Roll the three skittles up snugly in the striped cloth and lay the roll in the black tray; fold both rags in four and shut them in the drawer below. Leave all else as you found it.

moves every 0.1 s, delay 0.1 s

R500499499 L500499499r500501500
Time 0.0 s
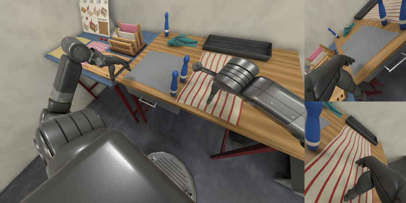C557 R558600319500600500564500577096t515488623i521606624m504606625r487607622l472604602e596570244 L446591353500600500436500423096t515512623i521394624m504394625r487393622l472396602e386587289 E540549

R500497499501500501500t500506501i500494501m500494500r500494500l500496502 L502497499499500499500t500494501i500506501m500506500r500506500l500504502
R500495500503499504500t500511501i500489501m500488500r500488500l500491504e505496496 L505495498498499496500t500489501i500511501m500512500r500512500l500509504
R500491501505498507500t500511501i500488501m500488500r500488500e510492492 L510491497495498493500t500488501i500512501m500512500r500512500
R500488502507496510500t500512500i500488500m500488500r500488500e513494488 L515488495493496489500t500487500i500512500m500512500r500512500
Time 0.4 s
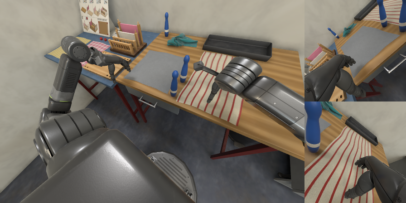C557 R558599320497600502564500577086t515496624i521596626m504598625r488598622l472598605e597570243 L447590353503600498436501423086t515504624i521404626m504403625r487402622l472402605e386587290 E540549

R499486504509495513500t500504500i500499500m500499500r500494500l501495502 L519486495491496487500t500496500i500502500m500501500r500506500l501505503
R499485505511495515500t500514500i500494500m500497500r500495500l501494503 L521486494490495485500t500485500i500507500m500504500r500506500l501507503
R498485506511495516500t500504500i500497500m500496500r500497500l500494503 L522487494489496485500t500497500i500503500m500504500r500503500
R498486506511495516500t500508500m500497500 L522488494489495485500t500492500i500504500m500503500
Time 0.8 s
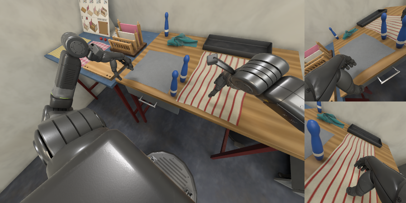C557 R557594322480597513559501581067t515508625i521589626m504591625r488589622l472592608e602569238 L455586351521597486441501419065t515491625i521412626m504409625r488412622l473409609e387587293 E540549

R497487506511495516500t501519498i500490499m500492499 L522490494489495485500t501482498i500510500m500507500
R497488506511496516500t500501500i500499500m500499500 L523491493489495484500t500503500i500500499m500502500
R496490507511496515500t500492500m500499500 L523493492490496484500i500498500
R496491508511496515500l500501500 L523496492490496484500
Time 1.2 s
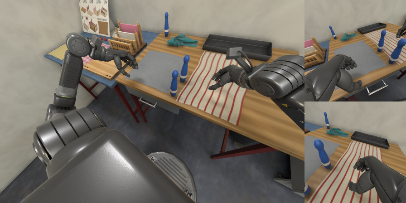C557 R555589325459588525553501585052t515517624i521583625m504586625r488587622l472589609e604574232 L464582348541588475446501416053t515484624i521417625m504415625r488413622l473411609e389588295 E540549

R496492508511497516500 L523499492490496485500i500498500
R496493508510499517500 L524500492490498484500
R496494508510500517500 L525500491490499483500
R495494509510500517500 L525501491490500483500
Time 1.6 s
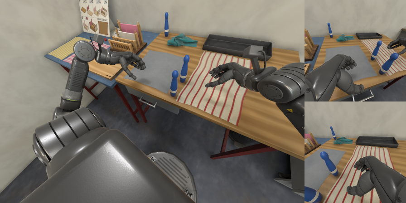C557 R552586329441573534550500586064t515507624i521586626m504586625r488587622l472589609e604581227 L474581345559573465449500414064t515492625i521414625m504414625r488413622l473411609e392593294 E540549

R494494510510500517500 L525501490491500483500
R493495510510500517500 L526501490491500483500
R492496511510501517500 L526501490491500483500
R492497511510501517500 L526502490490500483500
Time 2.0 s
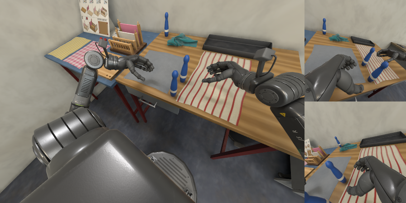C557 R550583334427553542550500587064t515507624i521586626m504586625r488587622l472589609e601588225 L484581342573553457449500414064t515492625i521414625m504414625r488413622l473411609e396600291 E540549

R493498511509500516500 L525502490491500484500
R493499510508500514500 L523503490492500486500
R495499508507500511500 L518502492494500489500
R496499505505501508500 L512501494495499493500
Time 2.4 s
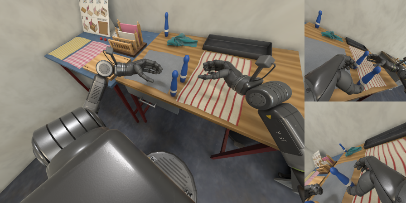C557 R546582339418532547550500586064t515507624i521586626m504586625r488587622l472589609e596596224 L494582338582532452449500414064t515492625i521414625m504414625r488413622l473411609e403609287 E540549

R498499502503501505500 L507499496497499496500
hold
hold
hold
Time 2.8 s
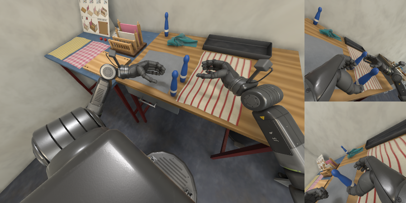C557 R545582340417526549551500586064t515507624i521586626m504586625r488587622l472589609e593599224 L496582337583526451450500414064t515492625i521414625m504414625r488413622l473411609e405612285 E540549

hold
hold
R500498498
L500498498
R500498498
R500498498
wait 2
R497500501t500504500i500498500m500497500r500497500l500499500 L503500497t500497500i500504500m500503500r500503500l500504500
R493501503t500505500i500496500m500495500r500495500l500497500 L507501495t500496500i500505500m500505500r500505500l500505500
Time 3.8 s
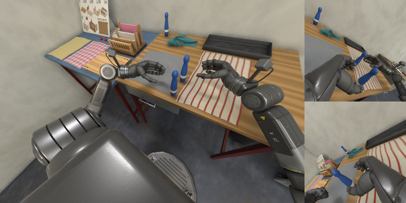C557 R545582340417526549551500586064t515507624i521586626m504586625r488587622l472589609e593599224 L496581337583526451450499414064t515492625i521414625m504414625r488413622l473411609e405612285 E540549

R488503505l500498500 L512503492t500496500m500504500
R485503507t500504500i500499500m500499500l500499499 L515504490t500493500i500503500
R483504509t500510500i500496500m500498500l499501498 L518504488t500499500i500501500
R481505510t500502500i500499500m500499500l499504498 L519504487t500496500i500503500m500502500
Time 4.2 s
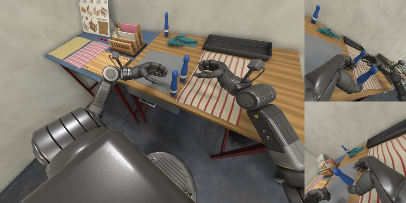C557 R542583342417526549551500586055t515512624i521582626m504582625r488582622l473582611e591600227 L500583335583526451450499414054t515488625i521419625m504418625r488418622l473416609e406612284 E540549

R481506511t500498500l499502498 L520505487t500502500i500499500m500501500
R480505510l500501499 L520505488i500499500
R483504509t500497500 L518504489m500499500
R485504507 L515504490
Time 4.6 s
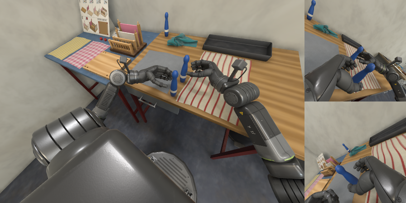C557 R534585346417526549551500586052t515514624i521581626m504581625r488582622l472584609e585602231 L507585330583526451450500414053t515487625i521419625m504419625r488418622l473416609e409614284 E540549

R489503505 L511503492
R492501503 L508501494
R497499501
hold
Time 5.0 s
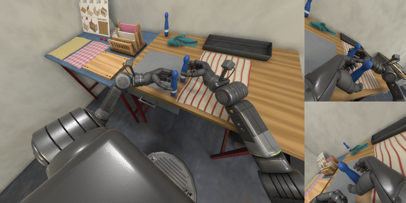C557 R529587349417526549551500586053t515513624i521581626m504581625r488582622l473584609e581603234 L512587327583526451450499414054t515488625i521419625m504419625r488418622l473416609e410615283 E540549

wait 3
Rt500503500i500497500m500497500r500497500l500497500 Lt500497500i500503500m500503500r500503500l500503500
R500499499t500505500i500495500m500495500r500495500l500494500 Lt500495500i500505500m500505500r500505500l500505500
Ri500495500m500495500r500495500 Li500505500m500505500r500505500l500505500
Rt500504500i500494500m500495500r500495500l500494500 Lt500495500i500505500m500505500r500505500l500505500
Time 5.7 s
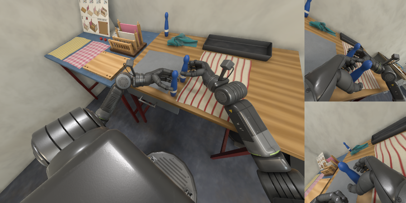C557 R529587349417526549551500586048t515515624i521578626m504578625r488580622l473581609e581603234 L512587327583526451450499414049t515486625i521421625m504421625r488420622l473419609e411615284 E540549

Rt500504500i500494500m500495500r500495500l500494500 Lt500496500i500505500m500505500r500505500l500505500
Rt500504500i500494500m500495500r500495500l500494500 Lt500496500i500505500m500505500r500505500l500505500
Rt500504500i500494500m500495500r500495500l500495500 Lt500496500i500505500m500505500r500505500l500505500
Rt500504500i500494500m500495500r500495500l500495500 Lt500495500i500505500m500505500r500505500l500505500
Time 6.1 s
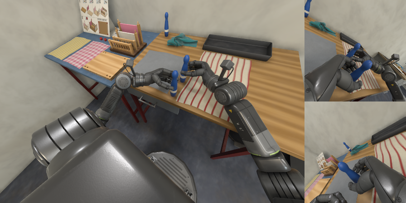C557 R529587349417526549551500586037t515520624i521571626m504572625r488573622l472573609e581603234 L512587327583526451450499414038t515480625i521428625m504428625r488427622l473425609e411615284 E540549

Rt500504500i500494500m500495500r500495500l500495500 Lt500495500i500505500m500505500r500505500l500505500
Rt500505500i500494500m500495500r500495500l500495500 Lt500495500i500505500m500505500r500505500l500505500
Rt500505500i500494500m500495500r500495500l500495500 Lt500495500i500505500m500505500r500505500l500505500
Rt500505500i500494500m500495500r500495500l500495500 Lt500495500i500505500m500505500r500505500l500505500
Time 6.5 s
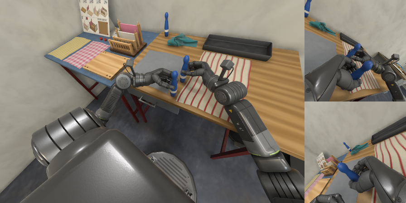C557 R529587349417526549551500586025t515525625i521564626m504566625r488567622l472567609e581603234 L512587327583526451450499414026t515475625i521434625m504434625r488433622l473432609e411615284 E540549

Rt499500500i500493500m500500499r500495500l500495500 Lt499500500i500505500m500500499r500505500l500505500
Rt500508498i500496498m500499499r500492500l500495500 Li500505500m500500499r500505500l500505500
Rt501515496i500495497m500497499r500498499 Li500506500r500500499l500505500
Rt502522494i499493497m500495499r500497499 Lt500493499i500501500m500501500r500501499l500503500
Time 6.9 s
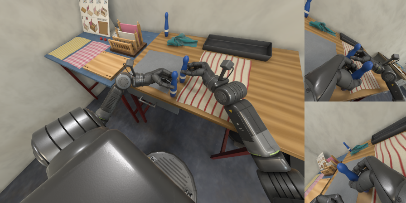C557 R529587349417526549551500586022t515524625i521559626m504564625r488561622l472561609e581603234 L512587327583526451450500414023t515475625i521439626m504435625r488438622l472438609e411615284 E540549

Rt501520494i499492497r500497499 Lt501485496i500503498m500503499r500501499
Ri499490497m500494498r500498499l500499500 Lt501480495i500506497m500504499
Rt500517495i500489496r501497499 Lt501480494i499509496m500505498
Lt501482495i499510497m500506498r500503499
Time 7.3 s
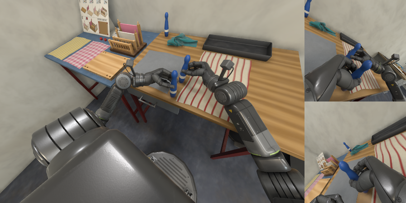C557 R529587349417526549551500586019t516528624i521561626m504564625r487561622l472559609e581603234 L512587327583526451450500414019t516472624i521440625m504435625r487437621l472441609e411615284 E540549

hold
Lt500483495
hold
hold
R503492499499499498500
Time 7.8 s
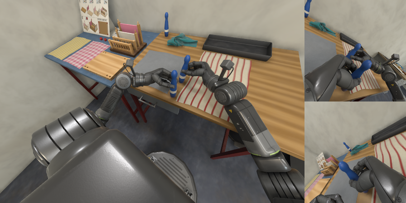C557 R529587349417526549551500586019t516527624i521560625m504563625r488561622l472558609e581603234 L512587327583526451450500414019t516471624i521440625m504436625r487437621l472441609e411615284 E540549

R506485499497499495500e506488507
R510479498495500491500
R512481497493500488500
R516486497492500485500
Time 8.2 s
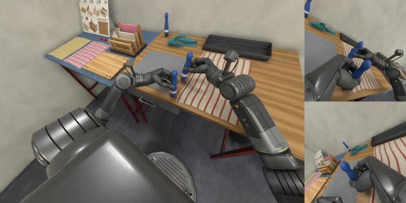C557 R532583349419535547551500586019t516528624i521560625m504563625r488561622l472558609e583599236 L513587327583526451450500414018t516471624i521440625m504436625r487438621l472441609e411615284 E540549

R518492497491500484500
R518495496491500484500
R518496495491500484500t499518495i499490497
R518497495491500484500
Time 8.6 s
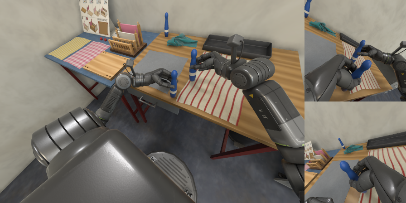C557 R539581348428556542551500586019t516528624i521560625m504563625r488561622l472558609e590588240 L512587327583526451450500414018t516471624i521440625m504436625r487438621l472441609e411615284 E540549

R518498495490500484500
R518497495490500483500
R518498494491500483500
R517498494491500484500
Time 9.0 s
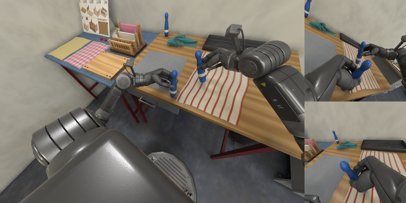C557 R546581346443575533551500586019t516528624i521560626m504563625r488561622l472558609e594578243 L512587327583526451450500414018t516471624i521440625m504436625r487438621l472441609e411615283 E540549

R516499495491500484500
R515498496491500484500
R514499495491500484500 Lt499483495r501503499
R514500495490500484500
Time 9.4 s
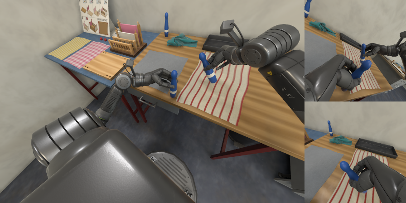C557 R553582344460589524551500586019t516528624i521560626m504563625r488561622l472558609e595569245 L512587327583526451450500414018t516471624i521440625m504436625r487438621l472441609e410615283 E540549

R513501495490500483500
R512504496490500483500t498517495m501493497e493484511
R511506497491500484500
R511509497491500484500
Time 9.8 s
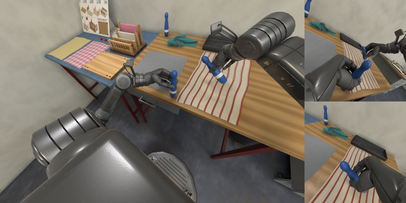C557 R559583342481598511551500586019t516527624i521560626m504563625r488561622l472558609e594560249 L512587327583526451450500414018t516471624i521440625m504436625r488438621l472441609e410615283 E540549

R511510497491500483500
R510514496491500483500
R509516496491500484500
R508518496490500484500
